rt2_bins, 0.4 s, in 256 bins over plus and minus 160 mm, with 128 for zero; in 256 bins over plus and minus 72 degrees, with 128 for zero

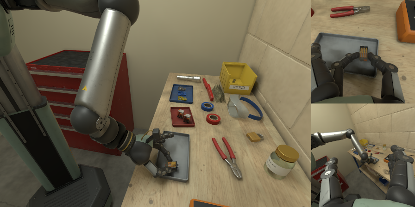R 575 -51 455, -14 99 -7, 97 13 -19, 126, tips 0 -75 145, 23 74 147, 0 74 147, -23 74 147. L 566 435 30, 43 64 -64, 78 -62 -10, 16, tips 0 19 145, 23 -98 132, 0 -15 146, -23 -99 132. Camera 800 240 463, -70 45 -55, 54 84 -1

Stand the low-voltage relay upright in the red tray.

0 128 128 128 128 128 128 0 128 128 128 128 128 128 128 128 128 128 128 128 107 140 160 122 122 134 252 128 127 127 128 134 132 128 129 128 128 134 132
